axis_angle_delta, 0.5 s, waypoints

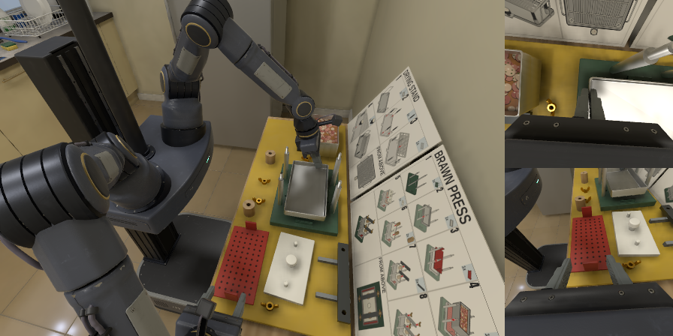R 385 -362 81, -1 82 -57, 100 1 0, 60. L 549 104 73, 35 -1 -94, 0 -100 1, 3. Base. Camera 514 -541 665, -20 69 -70, 97 24 -5

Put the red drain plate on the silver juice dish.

right position: 0.1 1.3 -2.2; rotation: -0.54 -0.57 0.62 0.8
left position: 0.0 0.3 -0.5; rotation: 0.26 0.96 0.12 3.1; gripper: 0.0
base: 0.0 0.0 0.0
